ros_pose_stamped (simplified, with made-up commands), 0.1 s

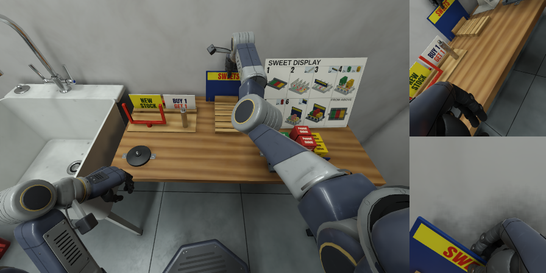R 804 -238 168, 10 -2 -99, 98 -18 10, 0, tips 15 40 124, 24 55 126, 6 55 125, -10 40 63, -21 39 57. L 332 200 101, 0 0 -100, -77 64 0, 14, tips 15 -32 124, 24 -61 126, 7 -60 125, -10 -40 66, -22 -40 59. Base. Camera 109 -12 616, 61 -10 -79, -16 -99 0
right_pose: {position: {x: 0.8044, y: -0.2382, z: 0.1685}, orientation: {x: 0.769, y: 0.637, z: 0.033, w: 0.039}}
right_gripper: {position: 0.0000}
right_thumb: {thumb_x: 0.0148, thumb_y: 0.0400, thumb_z: 0.1242}
right_index: {index_x: 0.0238, index_y: 0.0546, index_z: 0.1255}
right_middle: {middle_x: 0.0060, middle_y: 0.0547, middle_z: 0.1253}
right_ring: {ring_x: -0.0095, ring_y: 0.0403, ring_z: 0.0629}
right_little: {little_x: -0.0209, little_y: 0.0394, little_z: 0.0566}
left_pose: {position: {x: 0.3321, y: 0.2004, z: 0.1015}, orientation: {x: -0.423, y: 0.906, z: -0.001, w: 0.001}}
left_gripper: {position: 0.0135}
left_thumb: {thumb_x: 0.0146, thumb_y: -0.0324, thumb_z: 0.1242}
left_index: {index_x: 0.0235, index_y: -0.0614, index_z: 0.1258}
left_middle: {middle_x: 0.0066, middle_y: -0.0604, middle_z: 0.1249}
left_ring: {ring_x: -0.0099, ring_y: -0.0401, ring_z: 0.0656}
left_little: {little_x: -0.0217, little_y: -0.0396, little_z: 0.0593}
base: {forward: 0.0000, left: 0.0000, turn_left: 0.000}

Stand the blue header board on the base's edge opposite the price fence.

right_pose: {position: {x: 0.8044, y: -0.2379, z: 0.1905}, orientation: {x: 0.769, y: 0.637, z: 0.033, w: 0.040}}
right_thumb: {thumb_x: 0.0158, thumb_y: 0.0515, thumb_z: 0.1200}
right_index: {index_x: 0.0227, index_y: 0.0494, index_z: 0.1238}
right_middle: {middle_x: 0.0055, middle_y: 0.0496, middle_z: 0.1228}
right_ring: {ring_x: -0.0096, ring_y: 0.0404, ring_z: 0.0606}
right_little: {little_x: -0.0209, little_y: 0.0394, little_z: 0.0546}
left_pose: {position: {x: 0.3319, y: 0.2006, z: 0.1015}, orientation: {x: -0.423, y: 0.906, z: -0.001, w: 0.001}}
left_ring: {ring_x: -0.0099, ring_y: -0.0398, ring_z: 0.0651}
left_little: {little_x: -0.0215, little_y: -0.0396, little_z: 0.0593}
base: {forward: 0.0000, left: -0.0001, turn_left: 0.000}
